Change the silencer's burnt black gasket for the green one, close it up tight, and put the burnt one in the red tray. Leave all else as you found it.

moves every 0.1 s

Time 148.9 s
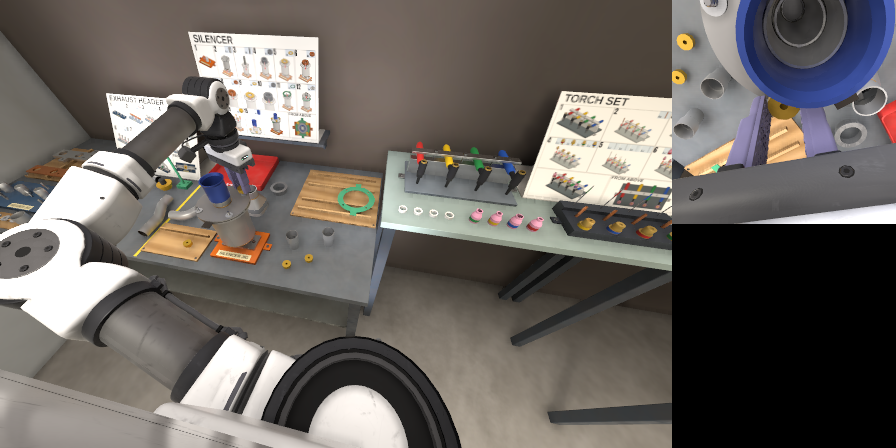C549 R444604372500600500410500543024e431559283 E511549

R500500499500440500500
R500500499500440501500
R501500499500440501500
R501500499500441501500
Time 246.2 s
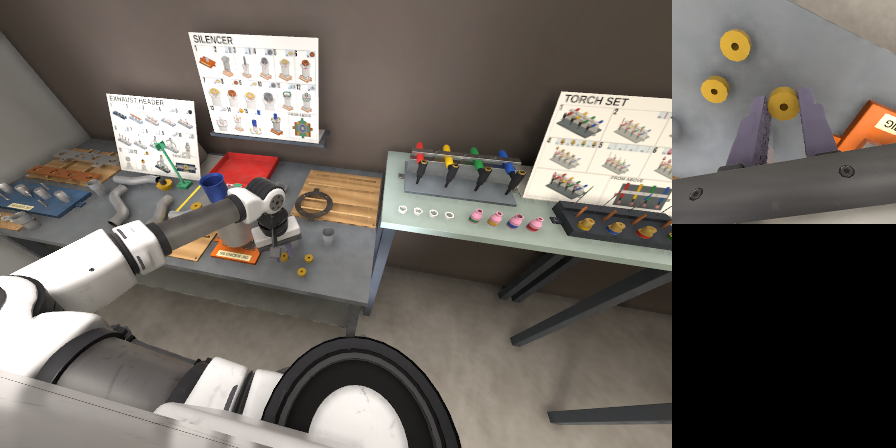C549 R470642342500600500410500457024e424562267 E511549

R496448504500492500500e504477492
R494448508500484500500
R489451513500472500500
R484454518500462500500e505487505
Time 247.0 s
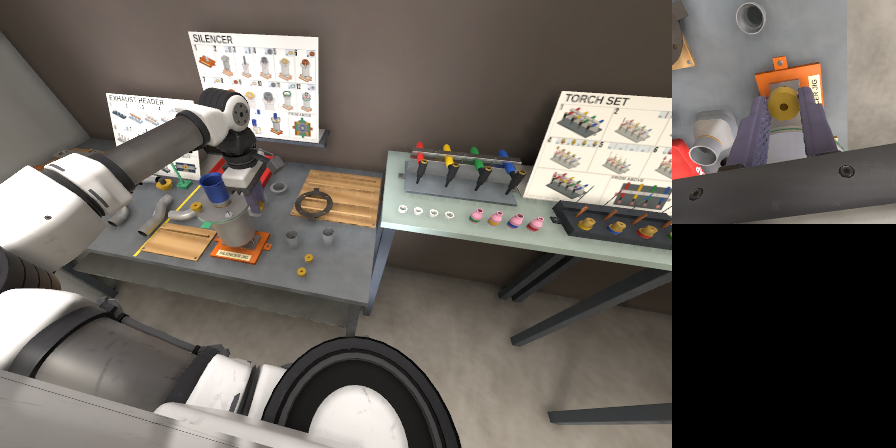C549 R459604355500600500485500401024e429549270 E511549

R477467526500444501500e509491519
R477469526500444500500e512487519
R478470525500446500500e511492520
R480474523501450501500e510495520
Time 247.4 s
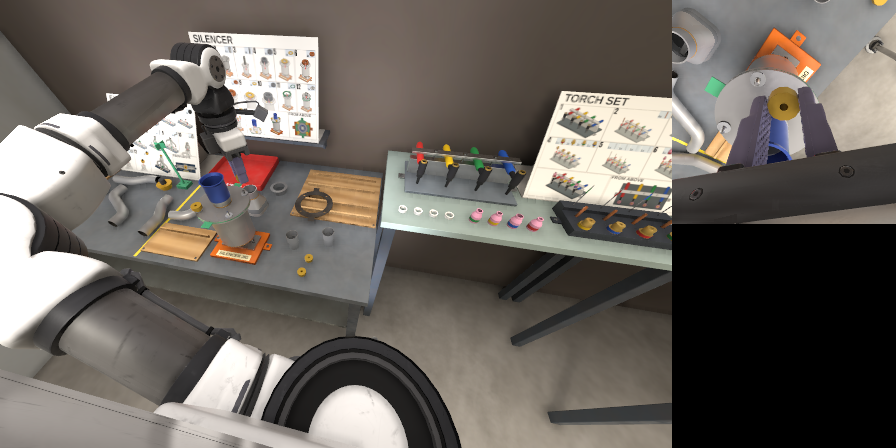C549 R448589367501600500569499427024e433545278 E511549

R484490518500461501500e507499515
R489506513500472501500
R493519507500484500500
R497522503501493500500
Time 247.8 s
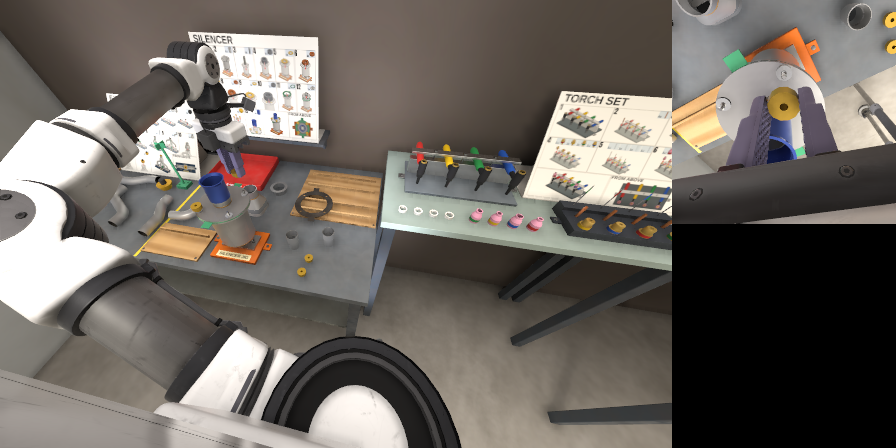C549 R444592372500600500590500456024e435546283 E511549

R499515500
R500506500500499500500
hold
hold
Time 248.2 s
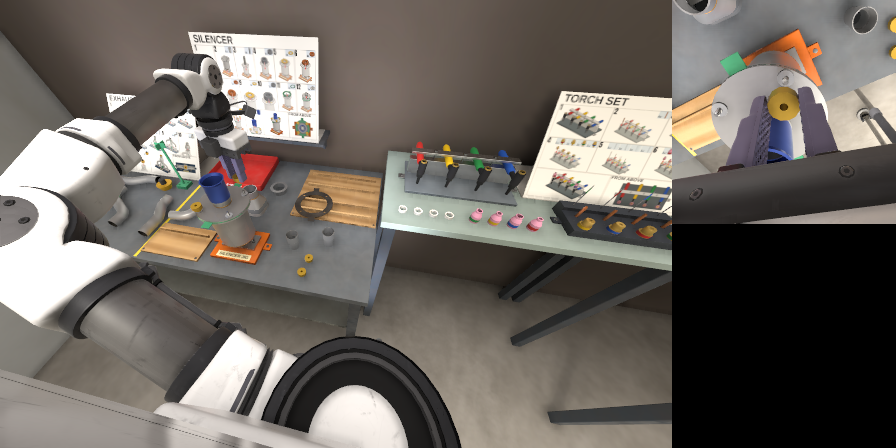C549 R444595372500600500591500458024e434547283 E511549

hold
R500501500
R501504500
R501506500
R500505500
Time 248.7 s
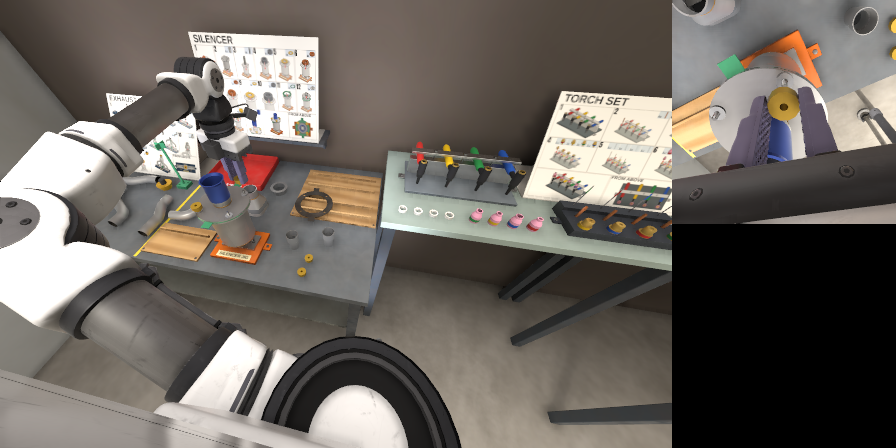C549 R444596372500600500591500458024e434548283 E511549

R500505500
R500505499
R500505499
R500505500
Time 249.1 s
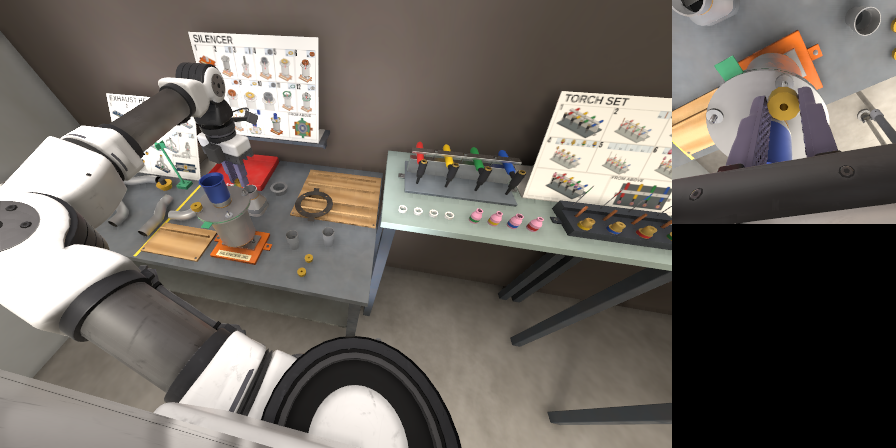C549 R444599372500600500591500458024e433549282 E511549

R501505500
R501506500
R500505500
R500505500
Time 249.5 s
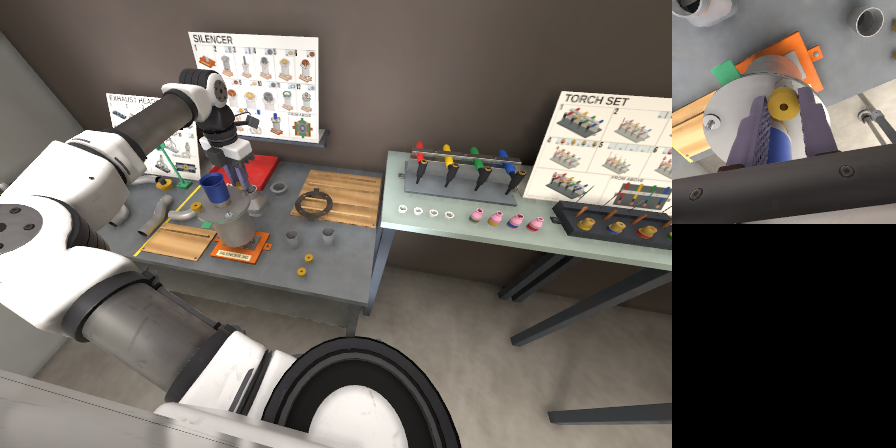C549 R444601372500600500591500458024e433550282 E511549

R500505500
R500505500
R500505500
R500505500
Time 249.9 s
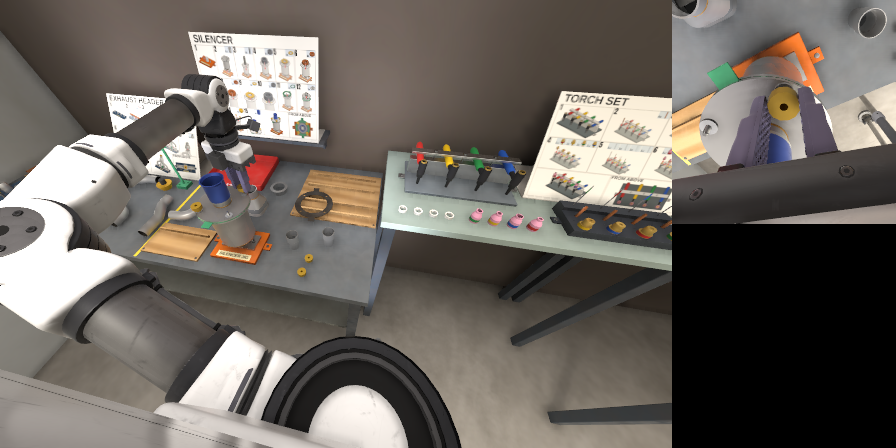C549 R444603372500600500591500458024e433551282 E511549

R500505500
R500505500
hold
hold
R500502500500513500500
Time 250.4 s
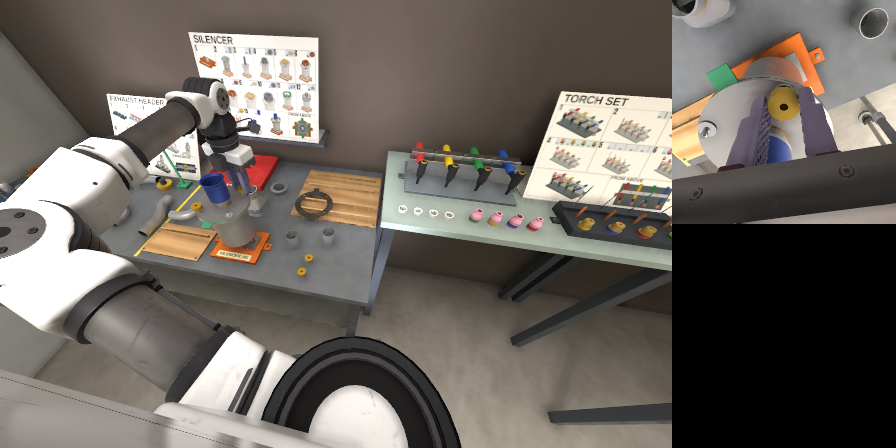C549 R444604372500600500591500458024e432551282 E511549

R500501500500527500500
R500500500500542500500
R500500500500553500500
R501500500500558500500
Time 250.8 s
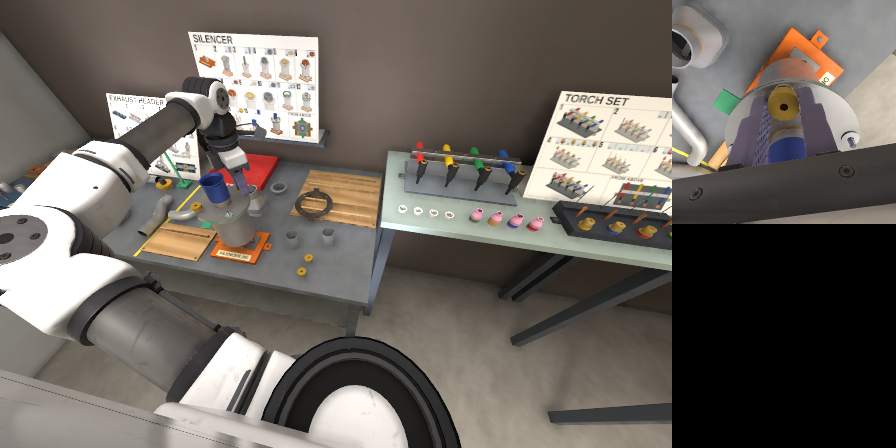C549 R444604372500600500554500416024e432554282 E511549

R501500500500560500500
R501500500500560500500
R500500500500560500500e497513502
R500500499499560500500
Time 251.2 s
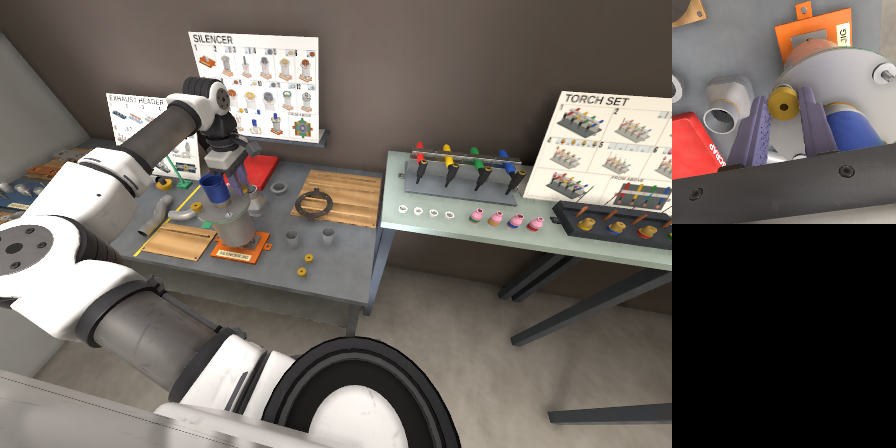C549 R444604372500600500470500404024e431558283 E511549

R500500499499560500500
R500500499499559500500
R500500499499559500500
R500500499499560500500
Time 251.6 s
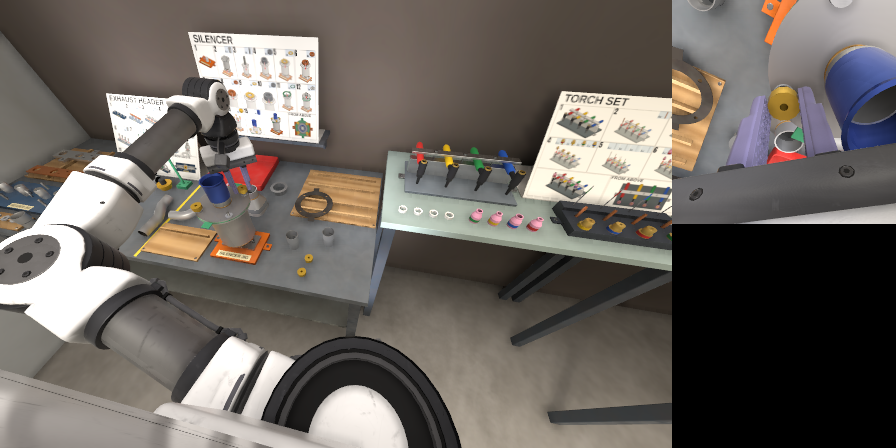C549 R444604372500600501408500461024e430562283 E511549

R500500499499560500500
R500500499499560500500
R500500500499560500500
R500500500499560500500e501496499
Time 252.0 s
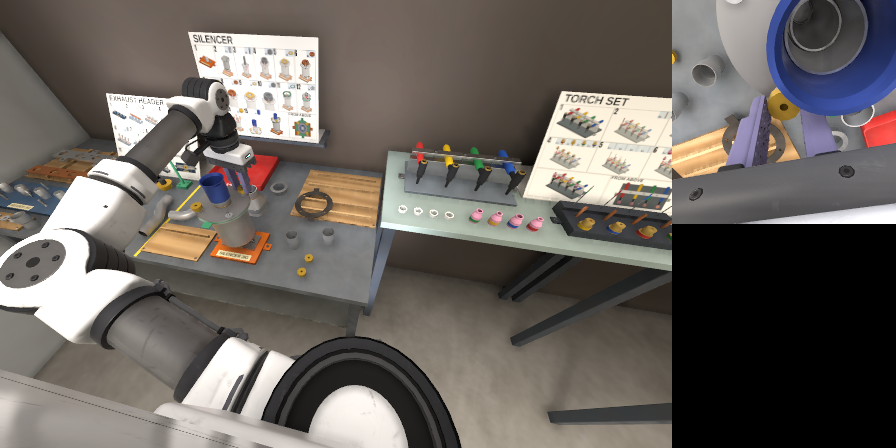C549 R444604372500600501407500536024e430564284 E511549

R499500500499559500500
R499500500499559500500
R499500500500558500500
R500500500500548500500
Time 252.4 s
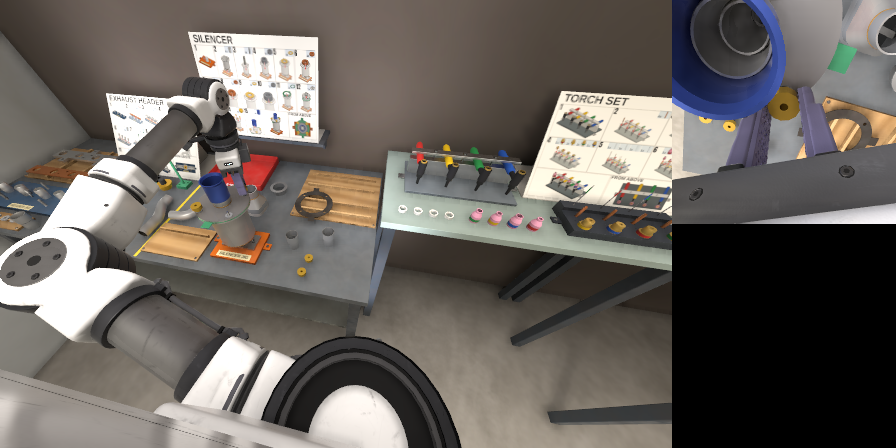C549 R444604372500600500467500594024e430564284 E511549

R499500500500535500510
R499500500500519500500
hold
hold
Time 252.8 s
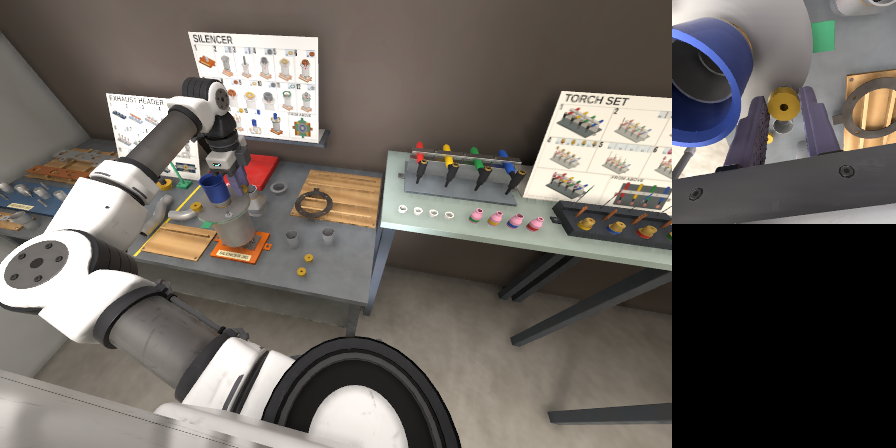C549 R444604372500600500510500600034e430565284 E511549

R500500500
hold
R501500500500498500500
R501495501500488500500
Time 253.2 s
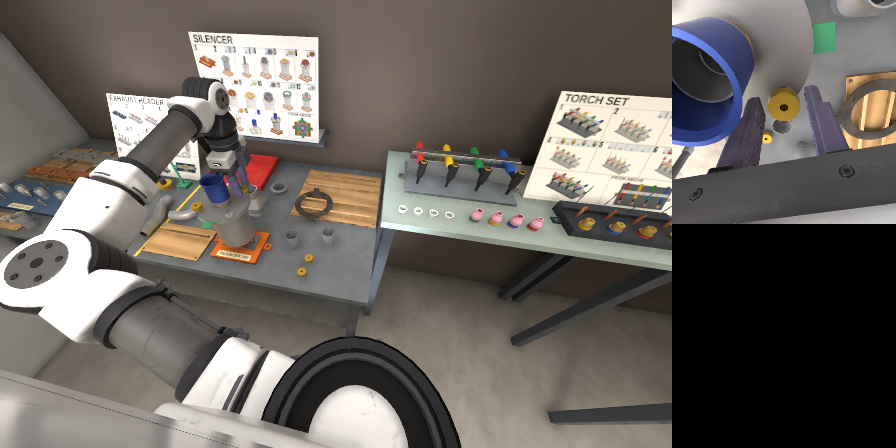C549 R444604372500600500507500600034e430564284 E511549

R502491502500475500500
R503491502500459500500
R503495502500447500500
R502498502500441500500
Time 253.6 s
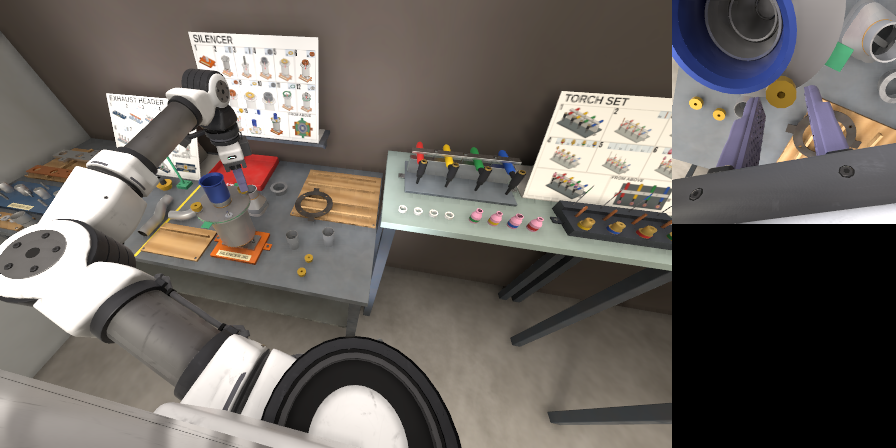C549 R445601373500600500446500584034e431561285 E511549

R501499501500440500500
R500499500500440501500
R500500500500440501500
R501500500501440500500
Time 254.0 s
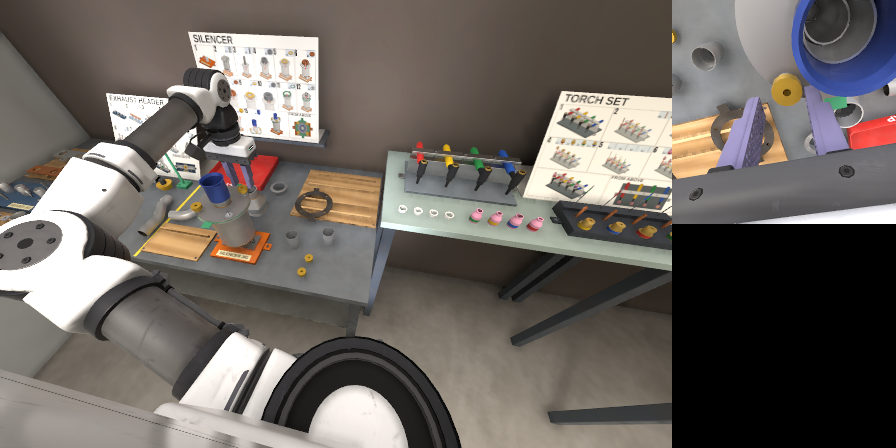C549 R445601373500600500401500512034e432558285 E511549

R500500500501440500500
R500500499500441500500
R500500500500440500500
R500500500500440500500
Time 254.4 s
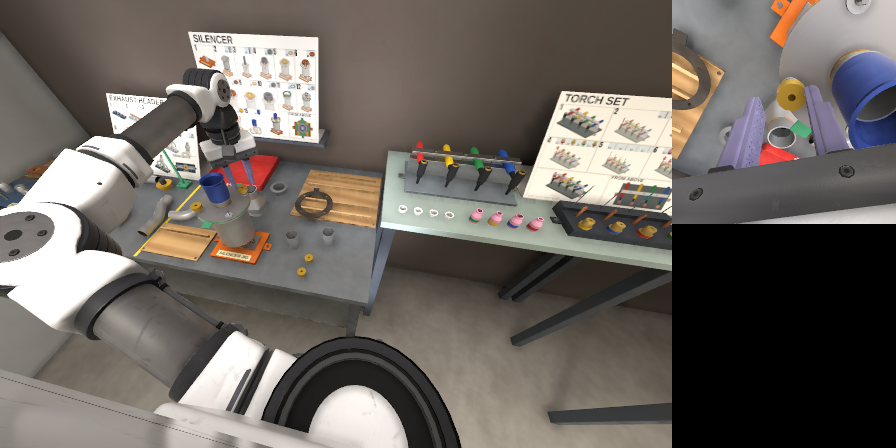C549 R446601373500600500427500431034e432554284 E511549

R500500500501440500500
R499500499500440501500
R500500500500440501500
R500499500500440500500
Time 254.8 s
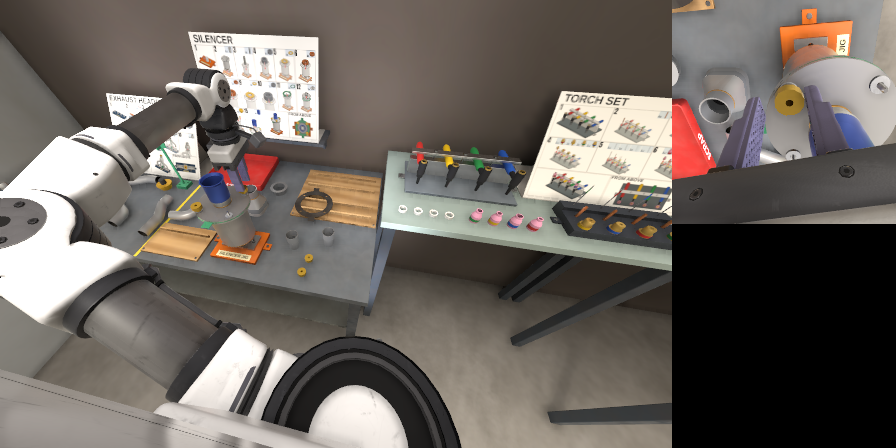C549 R446601373500600500506500400034e434549283 E511549

R500500500501441500500e499501499
R498501499500440500500
R497505498500442500500
R497507497500452500500
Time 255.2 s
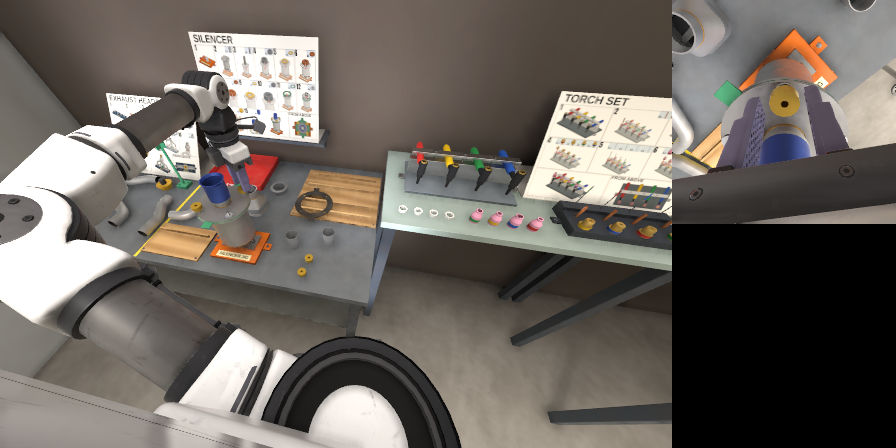C549 R445602372500600500579500438034e434547282 E511549

R498509497500466500465
R498506499500481500500
hold
R500500500
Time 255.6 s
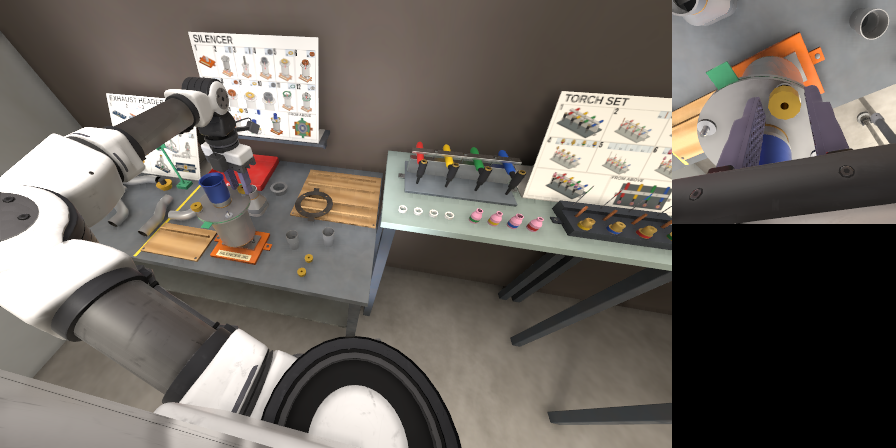C549 R444604372500600500591500459034e434546282 E511549

hold
hold
hold
hold
R500500500500512500500
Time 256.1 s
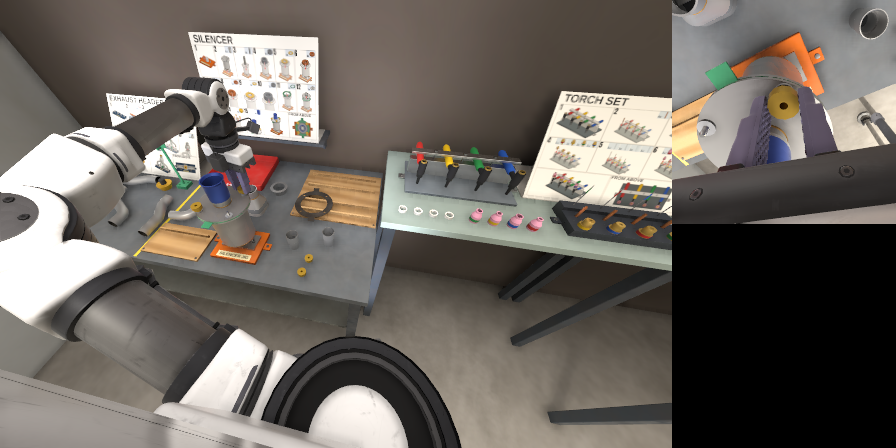C549 R444604372500600500591500459024e434546282 E511549

R500500500500526500500
R500500500500542500500
R500500500500553500500e495514501
R500500500500559500500
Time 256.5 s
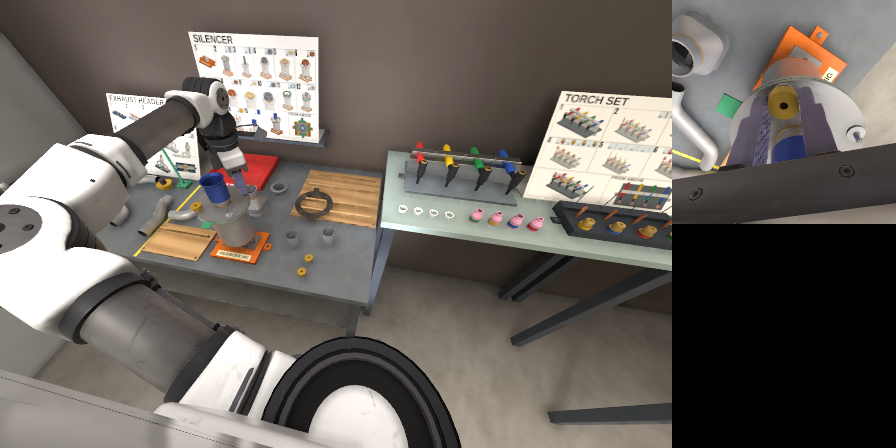C549 R444604372500600500555500417024e433550282 E511549

R500500500500560500500
R500500500500560500500
R501500500499560500500
R501500500499560500500
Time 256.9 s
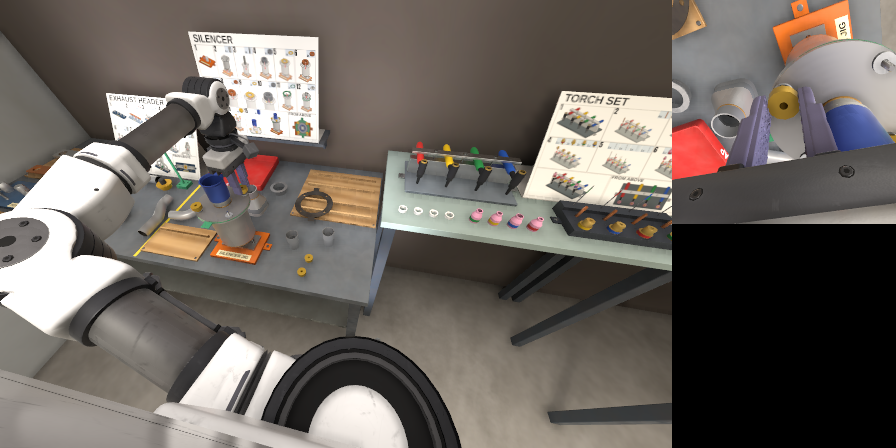C549 R444604372500600500471500404024e432554282 E511549

R501500500499560500500
R500500500499560500500
R500500500499560500500
R500500499499560500500
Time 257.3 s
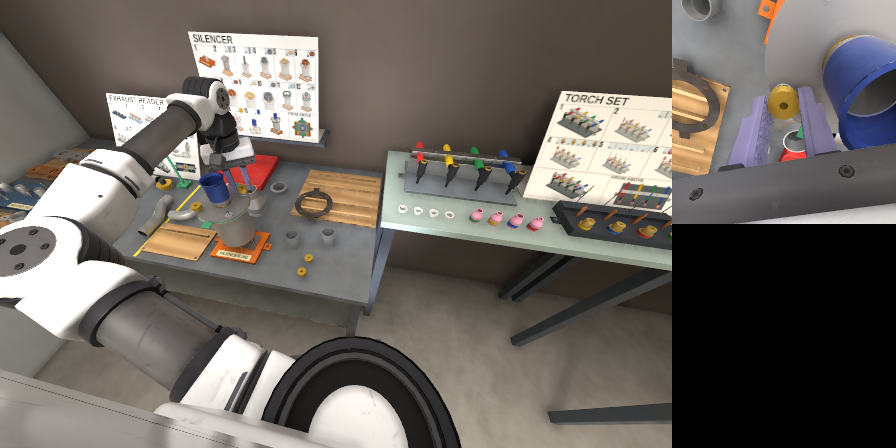C549 R444604372500600500404500471024e431558283 E511549

R500500499499560500500
R500500499499560500500
R500500500499560500500
R500500500500560500500
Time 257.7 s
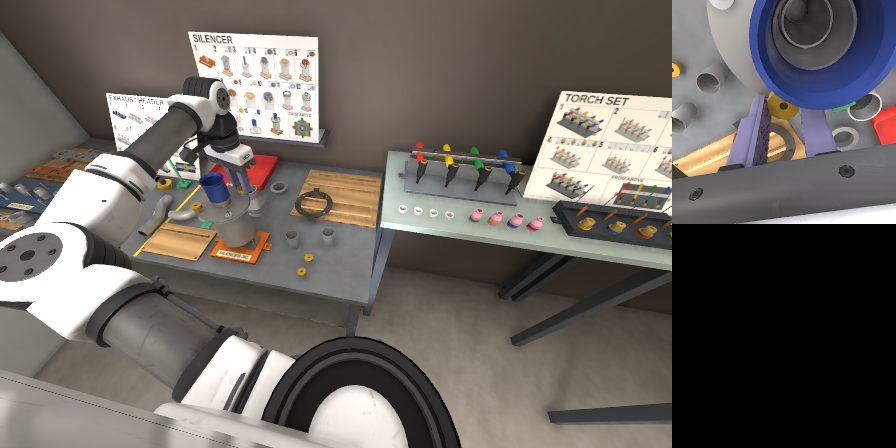C549 R444604372500600500417500555024e430561284 E511549

R500500500500560500500
R500500500499560500500
R500500500499558500500
R500500500499547500500e500500500
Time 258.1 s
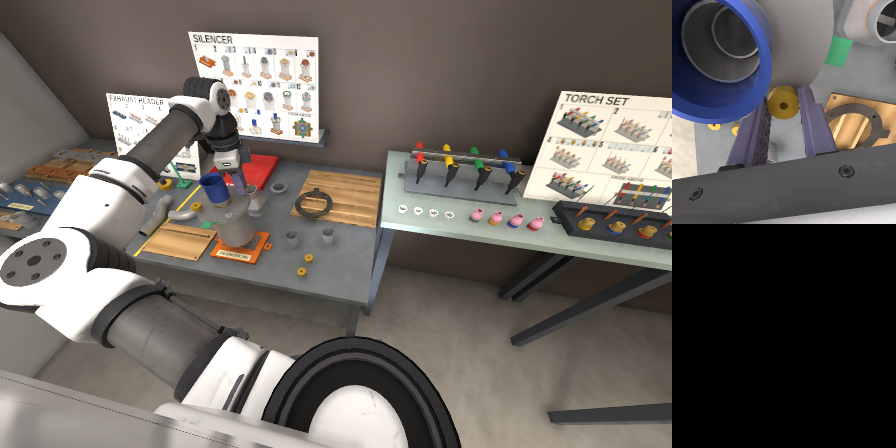C549 R444604372500600500486500599024e430563284 E511549

R499500500499534500510e501493499
R499500500499519500500
hold
hold
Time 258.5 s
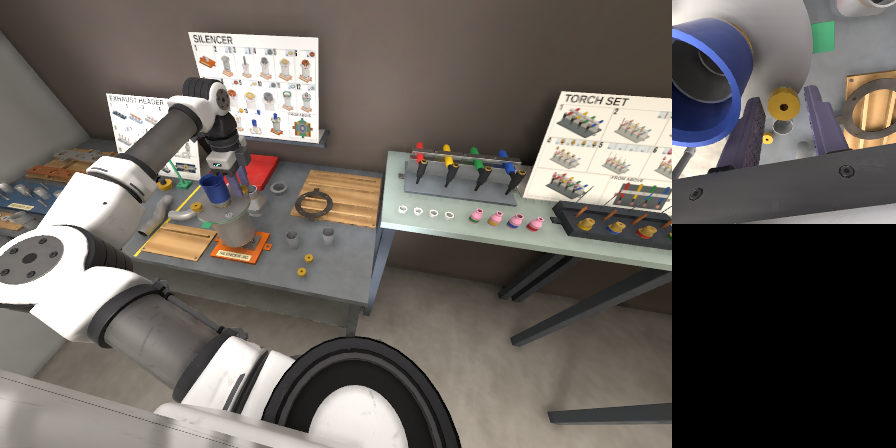C549 R444604372500600500510500600034e430562284 E511549

R501499500500498500500
R502495500500488500500
R502491501500475500500
R503492502500459500500
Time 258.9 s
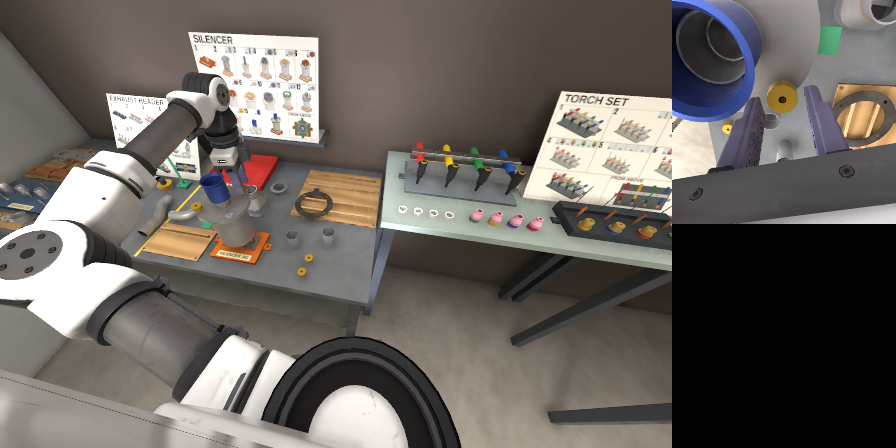C549 R445602372500600500484500599034e431560284 E511549

R503495503500447500500
R502498502500441500500
R501499500501440500500
R500500500501440500500
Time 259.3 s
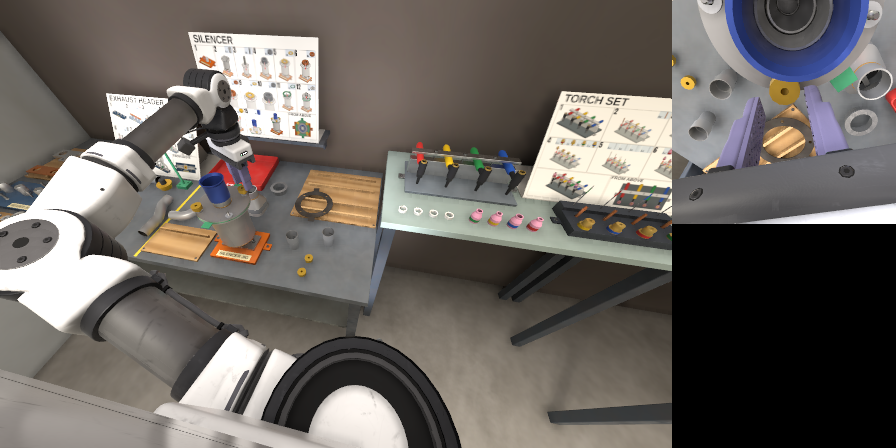C549 R446601373500600500415500553034e432557284 E511549

R500500500500440500500
R500500500500440500500
R500500500500440500500
R500500500500440500500
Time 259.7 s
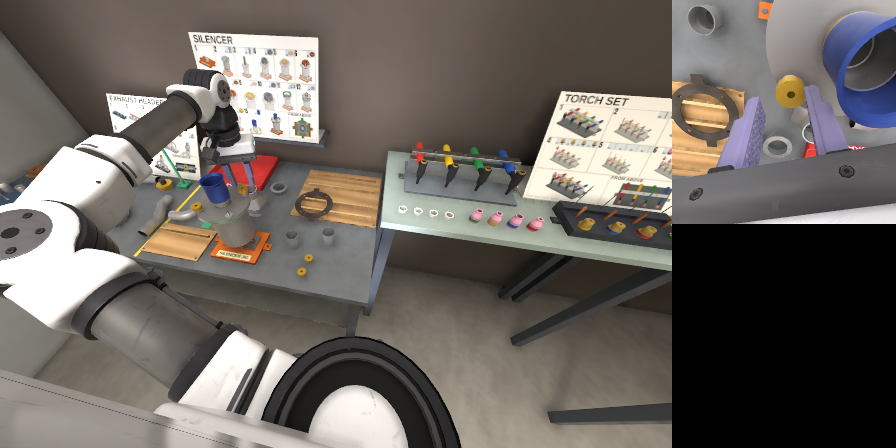C549 R446601373500600500402500479034e433553284 E511549

R500500500500440501500
R500500500500440501500
R500500499500440500500e502493498
R499500500501440500500e500499499
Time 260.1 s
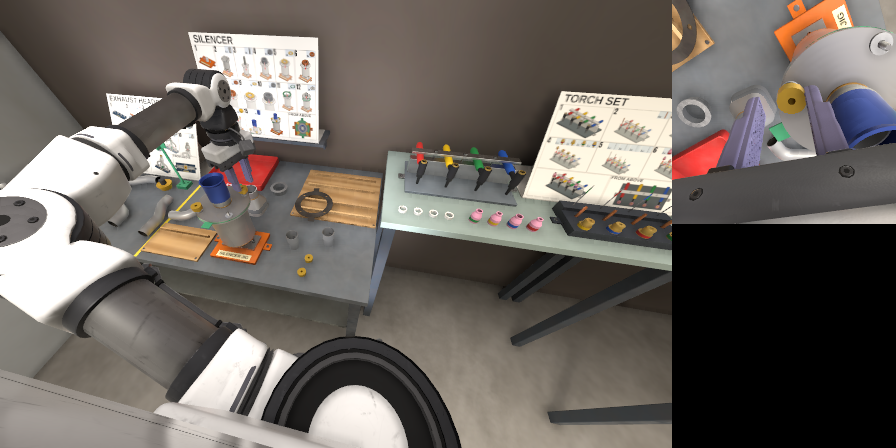C549 R446601373500600500463500407034e434548283 E511549

R500500500500441501500
R500500500500441501500e500500500
R500500500500440500500e499502500
R498502499501440500500
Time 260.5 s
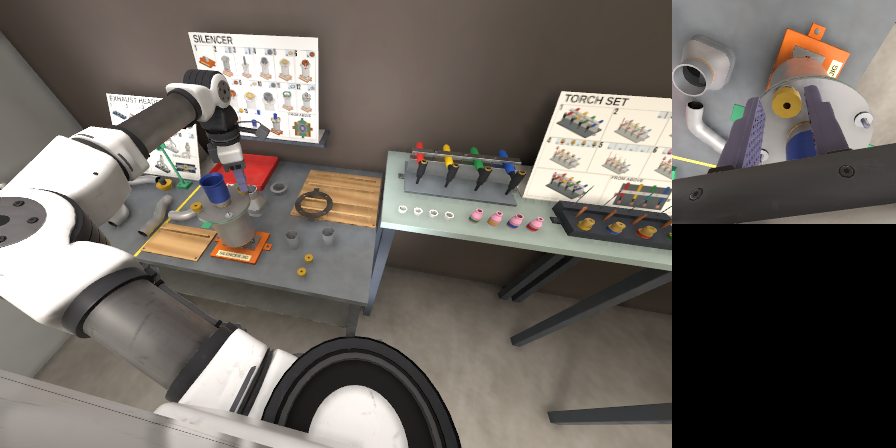C549 R446601373500600500538500407034e434548283 E511549

R497504498500442500500
R497507497500452500500
R497509498500465500465
R498506499500481500500
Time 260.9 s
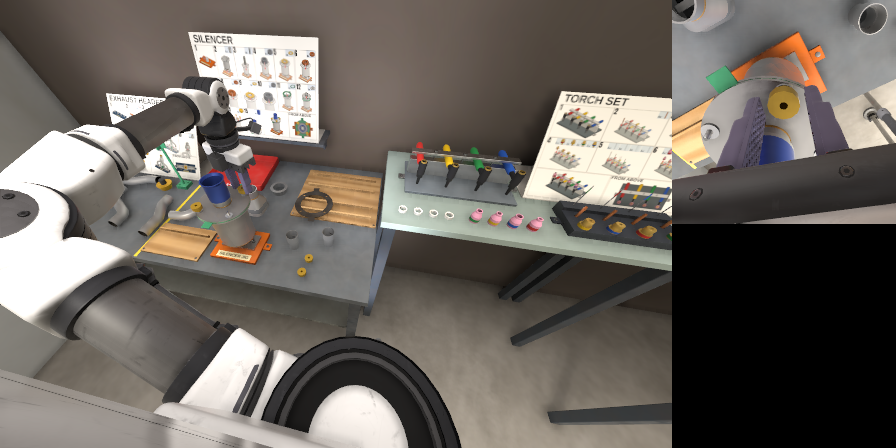C549 R444604372500600500590500457034e435545282 E511549

hold
hold
hold
hold
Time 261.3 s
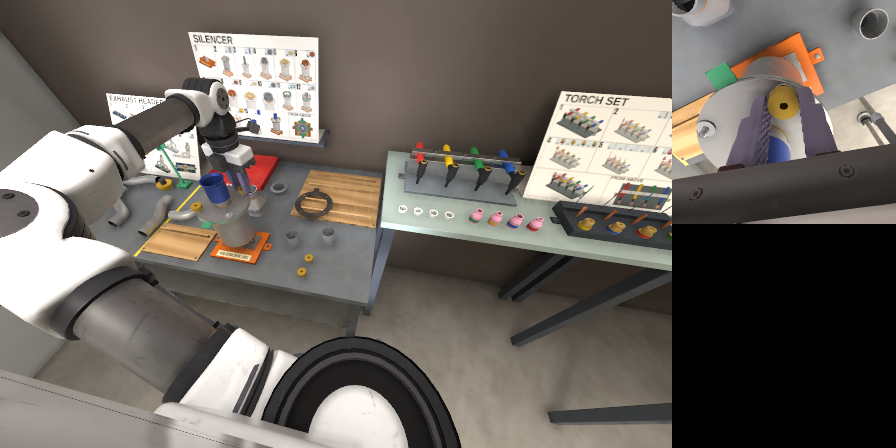C549 R444604372500600500591500459024e435545282 E511549

hold
hold
R500501500500512500500
R500501500500526500500
R500501500500542500500e495512500
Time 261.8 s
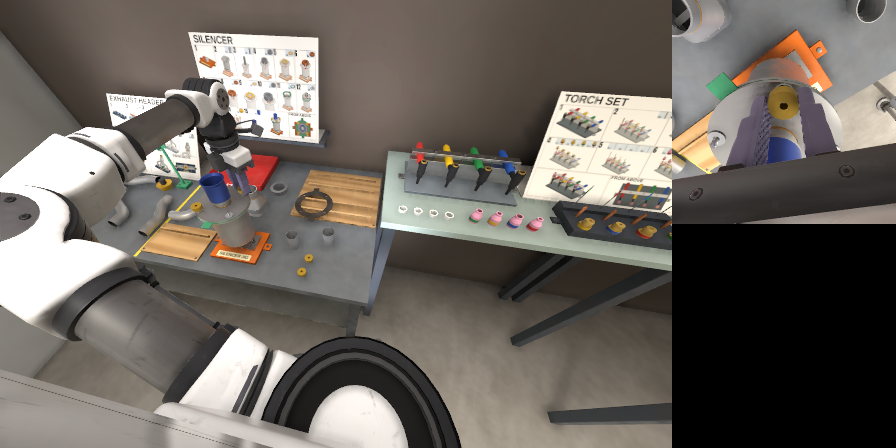C549 R444604372500600500582500443024e434546282 E511549

R500500500500554500500
R500500500500559500500
R500500500500560500500
R501500500500560500500
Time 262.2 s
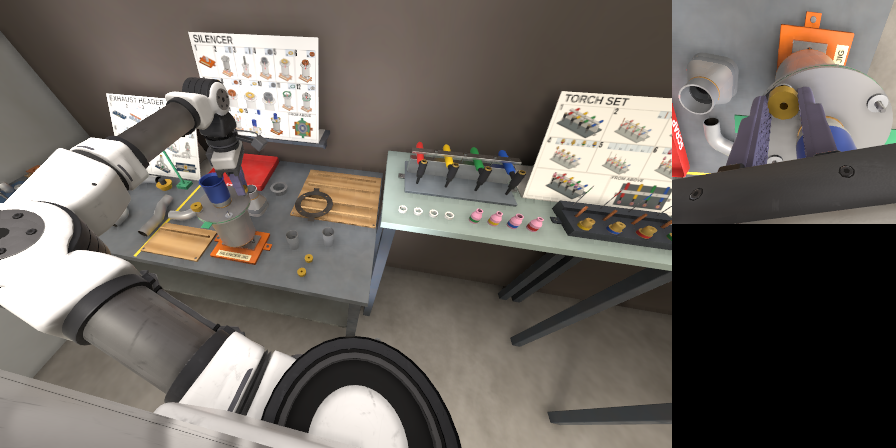C549 R444604372500600500504500400024e432551282 E511549

R501500500500560500500
R501500500499560500500
R501500500499560500500
R501500500499560499500
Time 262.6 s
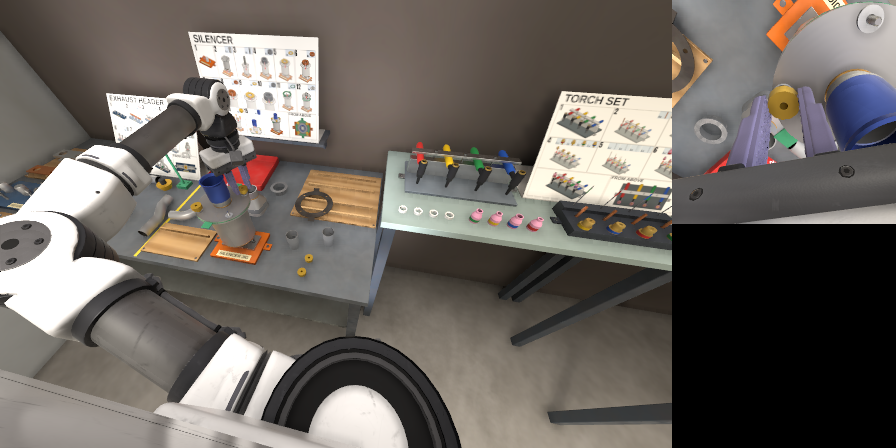C549 R444604372499600500433500425024e431555282 E511549

R501500500499560499500
R500500500499560500500
R500500500500560500500
R500500500500560500500
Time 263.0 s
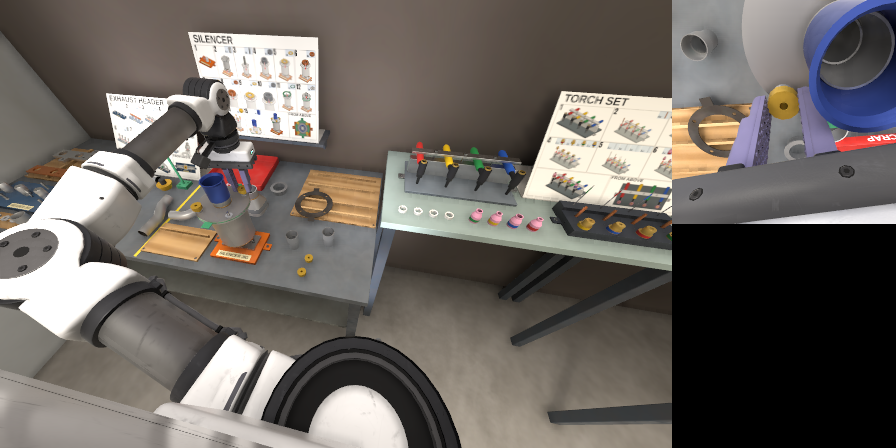C549 R444604372500600500401500515024e430559283 E511549

R500500500499560500500
R500500500499560500500
R500500500500560500500
R500500500500560500500
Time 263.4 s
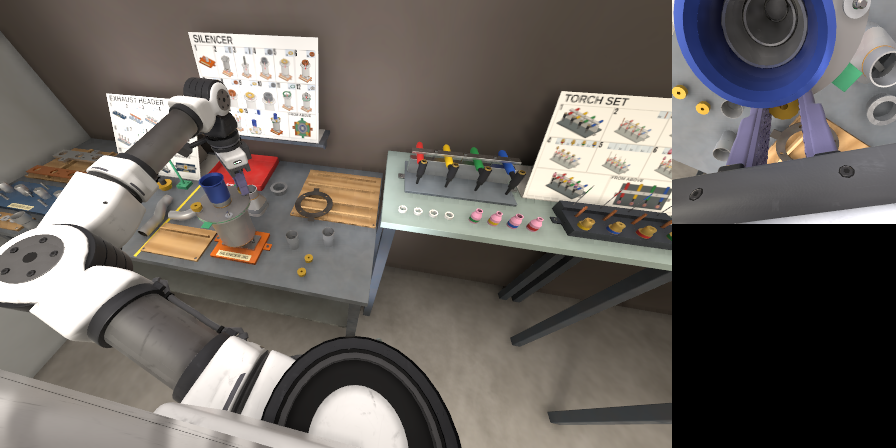C549 R444605372500600500439500579024e430562284 E511549

R500500500500558500500
R500500500500547500500e499508502
R500500500499534500511
R500500500499519500500
